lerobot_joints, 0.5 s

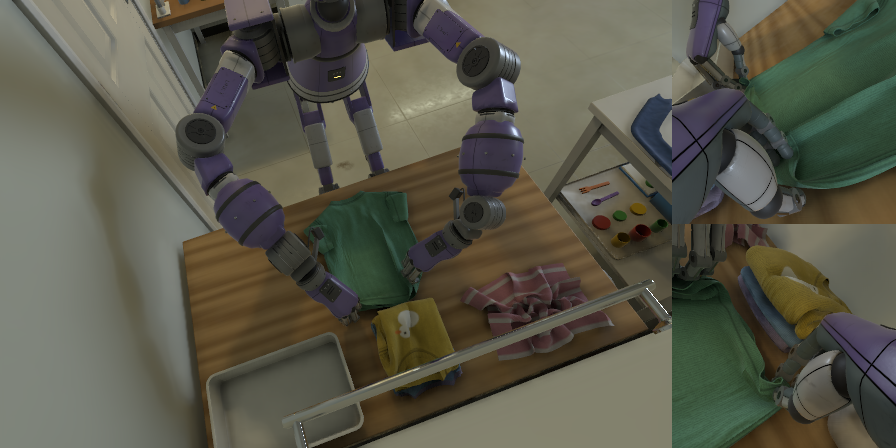R joints 125 36 -117 69 111 -27 -14, 676 -158 30, 4 3 -100, 79 61 5, 0, tips 16 49 121, 22 59 126, 3 54 124, -13 50 122. L joints 131 13 -143 56 2 44 90, 626 40 23, 0 -5 -100, -14 99 -5, 32, tips 15 -23 125, 21 -70 125, 4 -71 125, -12 -71 122. Torso joints 330. Base. Camera 943 -155 872, -50 3 -86, 25 96 -11
{"right_j1.pos": 124.8, "right_j2.pos": 35.5, "right_j3.pos": -117.1, "right_j4.pos": 69.3, "right_j5.pos": 110.6, "right_j6.pos": -26.8, "right_j7.pos": -13.7, "right_grip.pos": 0, "right_thumb_x.pos": 16.4, "right_thumb_y.pos": 48.8, "right_thumb_z.pos": 120.6, "right_index_x.pos": 22.1, "right_index_y.pos": 59.1, "right_index_z.pos": 126.5, "right_middle_x.pos": 2.9, "right_middle_y.pos": 53.6, "right_middle_z.pos": 124.3, "right_ring_x.pos": -12.7, "right_ring_y.pos": 50.0, "right_ring_z.pos": 122.0, "left_j1.pos": 131.4, "left_j2.pos": 12.7, "left_j3.pos": -142.8, "left_j4.pos": 55.6, "left_j5.pos": 1.8, "left_j6.pos": 44.2, "left_j7.pos": 90.0, "left_grip.pos": 34, "left_thumb_x.pos": 15.1, "left_thumb_y.pos": -23.2, "left_thumb_z.pos": 124.6, "left_index_x.pos": 20.9, "left_index_y.pos": -70.3, "left_index_z.pos": 125.4, "left_middle_x.pos": 4.0, "left_middle_y.pos": -70.7, "left_middle_z.pos": 125.2, "left_ring_x.pos": -12.4, "left_ring_y.pos": -71.1, "left_ring_z.pos": 121.5, "t1.pos": 329.6, "forward.pos": 0.0, "left.pos": 0.0, "turn_left.pos": 0.0}

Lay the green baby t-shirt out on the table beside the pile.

{"right_j1.pos": 124.8, "right_j2.pos": 35.5, "right_j3.pos": -117.1, "right_j4.pos": 69.3, "right_j5.pos": 110.6, "right_j6.pos": -26.8, "right_j7.pos": -13.6, "right_grip.pos": 0, "right_thumb_x.pos": 19.4, "right_thumb_y.pos": 69.4, "right_thumb_z.pos": 109.5, "right_index_x.pos": 19.6, "right_index_y.pos": 36.5, "right_index_z.pos": 116.6, "right_middle_x.pos": 4.4, "right_middle_y.pos": 46.2, "right_middle_z.pos": 120.3, "right_ring_x.pos": -12.7, "right_ring_y.pos": 49.9, "right_ring_z.pos": 122.0, "left_j1.pos": 130.4, "left_j2.pos": 12.7, "left_j3.pos": -142.6, "left_j4.pos": 55.0, "left_j5.pos": 1.8, "left_j6.pos": 43.9, "left_j7.pos": 89.5, "left_grip.pos": 34, "left_thumb_x.pos": 15.0, "left_thumb_y.pos": -23.3, "left_thumb_z.pos": 124.1, "left_index_x.pos": 20.9, "left_index_y.pos": -70.6, "left_index_z.pos": 126.1, "left_middle_x.pos": 4.0, "left_middle_y.pos": -71.1, "left_middle_z.pos": 125.9, "left_ring_x.pos": -12.4, "left_ring_y.pos": -71.0, "left_ring_z.pos": 121.6, "t1.pos": 329.6, "forward.pos": 0.1, "left.pos": 0.0, "turn_left.pos": 0.0}
